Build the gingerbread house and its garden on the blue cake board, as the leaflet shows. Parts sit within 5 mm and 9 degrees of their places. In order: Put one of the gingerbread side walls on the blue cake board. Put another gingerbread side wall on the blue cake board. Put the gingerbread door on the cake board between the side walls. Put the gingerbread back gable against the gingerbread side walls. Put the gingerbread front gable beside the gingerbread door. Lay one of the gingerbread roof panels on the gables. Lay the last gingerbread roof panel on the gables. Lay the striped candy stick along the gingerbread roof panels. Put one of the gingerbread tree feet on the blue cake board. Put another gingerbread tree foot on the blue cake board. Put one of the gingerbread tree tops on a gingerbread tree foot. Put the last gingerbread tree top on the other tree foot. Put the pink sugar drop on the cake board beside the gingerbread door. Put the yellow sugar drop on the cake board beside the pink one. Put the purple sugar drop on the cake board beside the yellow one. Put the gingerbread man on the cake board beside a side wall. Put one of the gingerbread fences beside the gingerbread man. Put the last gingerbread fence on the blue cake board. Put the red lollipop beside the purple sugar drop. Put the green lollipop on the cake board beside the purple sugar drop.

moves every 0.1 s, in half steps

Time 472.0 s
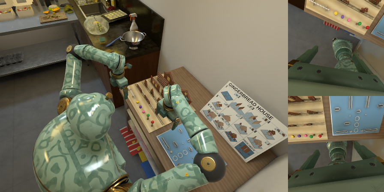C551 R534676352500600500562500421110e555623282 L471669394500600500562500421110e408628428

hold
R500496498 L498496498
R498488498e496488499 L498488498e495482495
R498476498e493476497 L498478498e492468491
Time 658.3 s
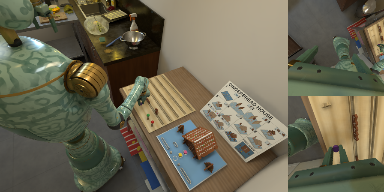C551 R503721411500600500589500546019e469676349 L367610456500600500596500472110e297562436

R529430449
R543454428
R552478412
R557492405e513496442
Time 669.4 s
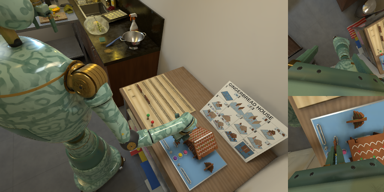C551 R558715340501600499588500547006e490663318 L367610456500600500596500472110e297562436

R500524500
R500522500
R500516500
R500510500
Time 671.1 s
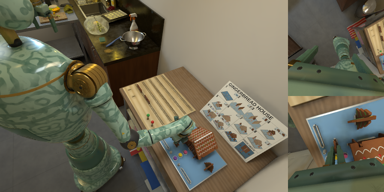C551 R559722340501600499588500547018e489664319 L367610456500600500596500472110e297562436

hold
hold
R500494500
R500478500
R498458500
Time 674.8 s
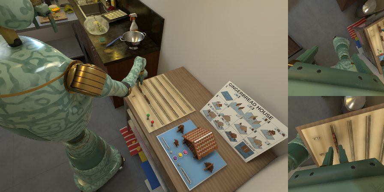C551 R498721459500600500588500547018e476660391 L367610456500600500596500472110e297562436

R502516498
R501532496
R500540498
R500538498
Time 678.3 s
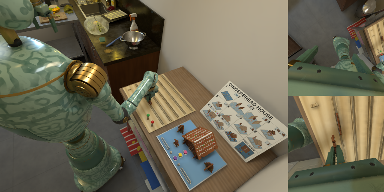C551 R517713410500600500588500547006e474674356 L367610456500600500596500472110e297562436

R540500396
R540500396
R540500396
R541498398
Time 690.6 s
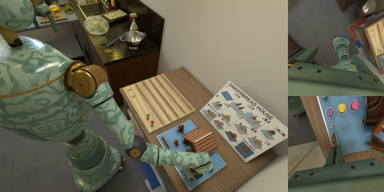C551 R567722296500600500588501547006e497652306 L367610456500600500596500472110e297562436

R500514498
hold
hold
hold
hold
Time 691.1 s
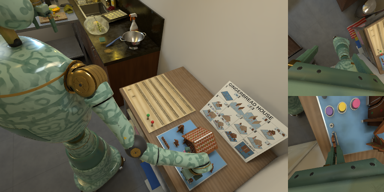C551 R567723296500600499588500547006e497652307 L367610456500600500596500472110e297562436

hold
R500512500
R500522502500500498500
R500522502
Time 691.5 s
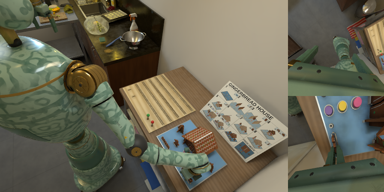C551 R567726296501600499588500547006e498652308 L367610456500600500596500472110e297562436

R500516502
R500510500
R500506500
R500506500
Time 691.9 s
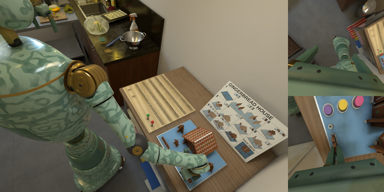C551 R567728296501600499588500547006e498652309 L367610456500600500596500472110e297562436

R500506500
R500506500
R500506500
R500506500
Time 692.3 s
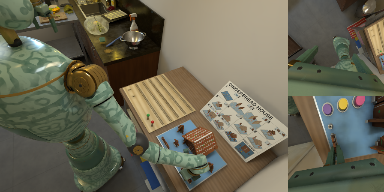C551 R567730296501600499588500547006e499652309 L367610456500600500596500472110e297562436

hold
hold
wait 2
R500500498500500500512
hold
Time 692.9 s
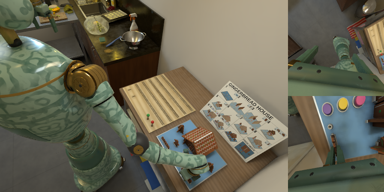C551 R567730296501600499588500547018e499652310 L367610456500600500596500472110e297562436

hold
R498500500
R498488500
R500468500
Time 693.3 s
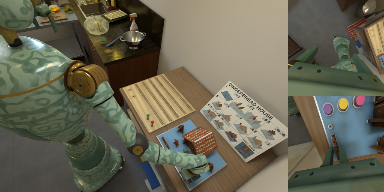C551 R567729296501600499588500547018e499652309 L367610456500600500596500472110e297562436

R495452513
R480448535
R465456558500500502520
R452474577e449540508
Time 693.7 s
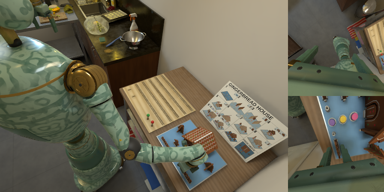C551 R562719304501600498588500547038e491655306 L367610456500600500596500472110e297562436

R447486590
R444490597
R444490597502500502500
R443492595
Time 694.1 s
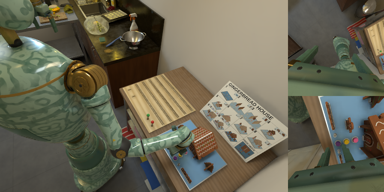C551 R551716324501600498588500547038e481663309 L367610456500600500596500472110e297562436

R443490595e465526529
R444490597e468526535
R444490597e474524534
R444490597e476522535
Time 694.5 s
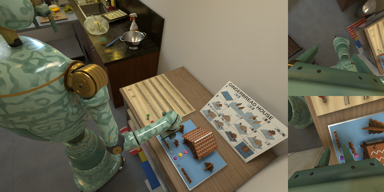C551 R539714344501600499588500547038e474669316 L367610456500600500596500472110e297562436

R443490595e479520539
R443488595e480520543
R443490595e481520547
R445490595e482518551
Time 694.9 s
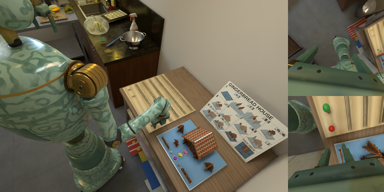C551 R528712364501600499588500547038e469673325 L367610456500600500596500472110e297562436

R456496578e484514544
R469512551
R485518525
R494514509
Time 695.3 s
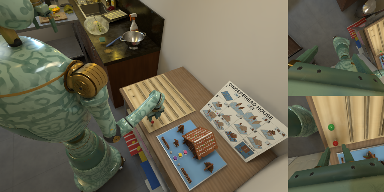C551 R523714374500600499588500547038e467675331 L367610456500600500596500472110e297562436

hold
hold
R500500500
hold
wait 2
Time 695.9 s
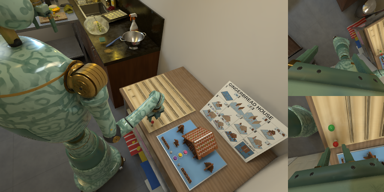C551 R522715374500600499588500547038e467675331 L367610456500600500596500472110e297562436

R498514498502500500500
R498530498504500501497
R498538500
R500538500
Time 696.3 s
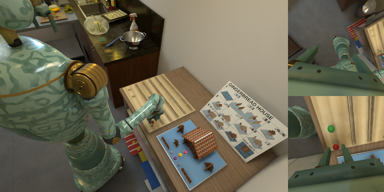C551 R522721374500600501588500547035e467674329 L367610456500600500596500472110e297562436

R500530500500500498497
R500520500
R500510500
hold
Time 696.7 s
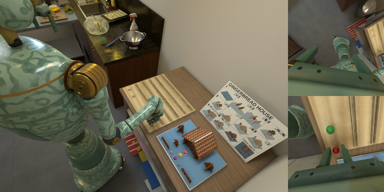C551 R522725374500600501588499547032e467674328 L367610456500600500596500472110e297562436

hold
R500500500500500500497
R500500500500500500496
hold
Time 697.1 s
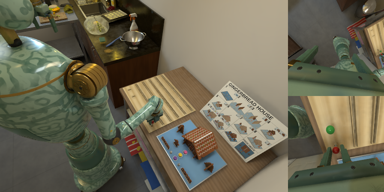C551 R522725374500600501588499547028e467674328 L367610456500600500596500472110e297562436

R500498498500500500497
hold
R500500500500500500497
hold
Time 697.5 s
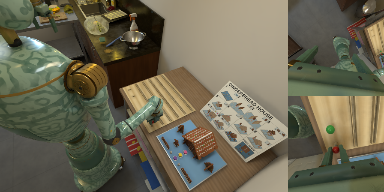C551 R522725374500600501588499547022e467674328 L367610456500600500596500472110e297562436

R500500500500500500497
hold
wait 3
R500486500
R500470498
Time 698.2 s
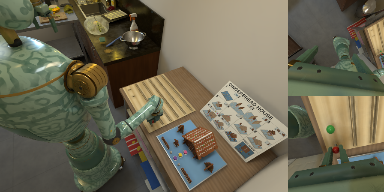C551 R522723374500600501588499547021e467674328 L367610456500600500596500472110e297562436

R501452496
R507442486e502502510
R525448462e509498496
R540464437e520490476
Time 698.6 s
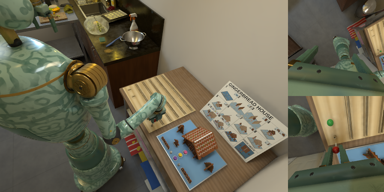C551 R525712369501600501588499547021e468674328 L367610456500600500596500472110e297562436

R549478419e525486462
R552486414e525482460
R554490412e525482460
R552490414498500500500e526480464
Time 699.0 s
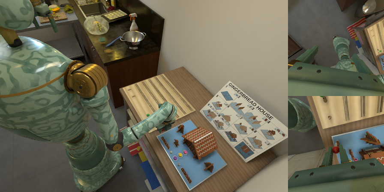C551 R536709350500600501588500547021e473671320 L367610456500600500596500472110e297562436

R552490414e526480466
R554492414e525478471
R551500416498500498500e524482475
R544510426e519484482
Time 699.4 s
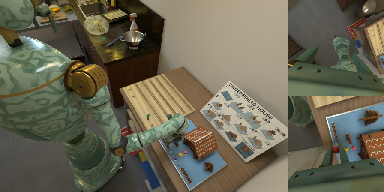C551 R547709333500600500588500547021e478666314 L367610456500600500596500472110e297562436

R529524451e511492494
R514532477e500500502
R505524493
R500512498
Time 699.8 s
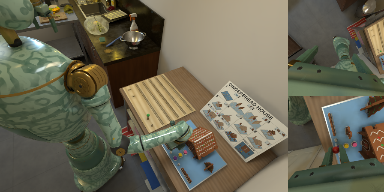C551 R550714328500600499588500547021e480665313 L367610456500600500596500472110e297562436

hold
hold
R500500500
hold
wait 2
